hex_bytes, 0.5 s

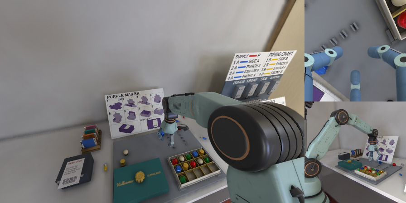R 93 527 441, 0 100 -1, -74 -1 -67, 46, tips 0 -31 146, 27 15 147, -27 16 147. Base. Camera 1460, 0 51 86, 100 0 0

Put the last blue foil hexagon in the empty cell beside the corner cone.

4786298437F87F96C7AD0800800800800800800800800800800800800
